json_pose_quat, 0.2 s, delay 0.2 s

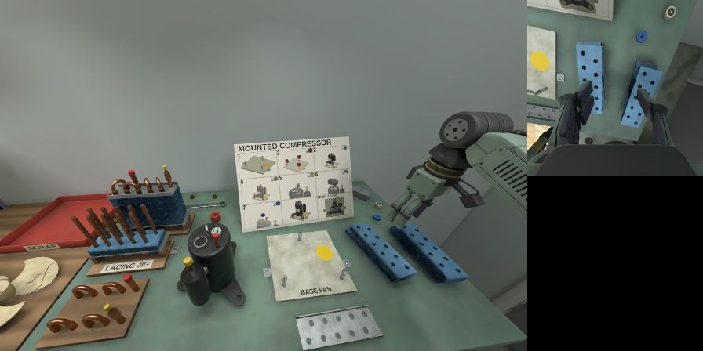R 688 -250 139, 6 5 -100, 58 -81 0, 71. Base. Head 17 33. Camera 241 26 492, 81 24 -54, 29 -96 0
{"arm": {"position": [0.688, -0.250, 0.139], "rotation": [0.013, -0.951, -0.306, -0.037], "gripper": 0.071}, "base": [0.000, 0.000, 0.000], "head": [0.294, 0.567]}

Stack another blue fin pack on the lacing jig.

{"arm": {"position": [0.683, -0.329, 0.103], "rotation": [0.000, -0.978, -0.206, -0.006]}, "head": [0.291, 0.568]}
